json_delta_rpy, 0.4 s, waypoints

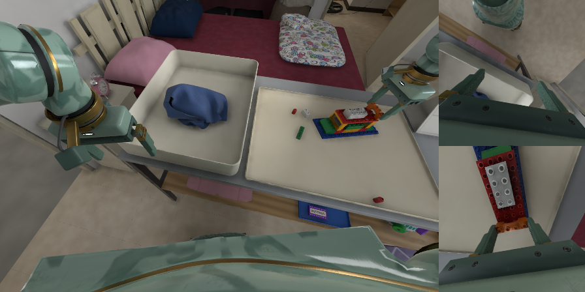R 515 -592 100, 0 0 -100, 100 1 0, 63. L 357 193 195, 0 0 -100, 0 100 0, 110. Base. Camera 169 -6 511, 51 -4 -86, -8 -100 0

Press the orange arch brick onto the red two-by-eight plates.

{"right": {"position": {"x": 0.0, "y": 1.5, "z": -2.6}, "rotation": {"roll": 0.0, "pitch": 0.2, "yaw": 0.0}, "grip": 0.49}, "left": {"position": {"x": 0.1, "y": -0.1, "z": 0.0}}}
